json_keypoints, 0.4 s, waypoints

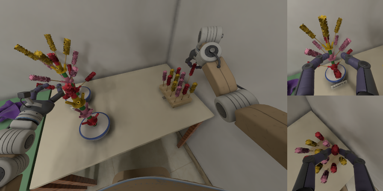R 610 -353 259, 44 -25 -86, -50 -87 0, 14, tips 0 -16 145, 0 15 146. L 477 349 295, 100 1 -4, 1 -99 -15, 30, tips 0 23 146, 0 -23 147. Base. Head -6 49. Camera 100 -8 623, 65 -7 -75, -10 -99 0
{"right": {"points": [557.7, -323.1, 362.1, 618.8, -338.3, 258.6, 601.9, -368.0, 258.5], "thumb": [0.0, -16.0, 145.4], "index": [0.0, 14.7, 145.8]}, "left": {"points": [357.2, 347.5, 299.2, 477.3, 324.8, 290.7, 476.8, 373.8, 298.3], "thumb": [0.0, 23.2, 146.0], "index": [0.0, -23.0, 146.8]}, "base": [0.0, 0.0, 0.000], "head": [-0.100, 0.849]}

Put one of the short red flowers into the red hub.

{"right": {"points": [557.7, -303.2, 440.6, 617.3, -323.8, 338.1, 607.7, -341.3, 337.9], "thumb": [0.0, -9.0, 142.8], "index": [0.0, 4.0, 142.0]}, "left": {"points": [280.5, 351.6, 224.3, 391.8, 305.1, 239.3, 399.5, 342.3, 247.0], "thumb": [0.0, 17.3, 144.8], "index": [0.0, -14.7, 144.4]}, "base": [0.0, -0.1, 0.000], "head": [-0.102, 0.850]}
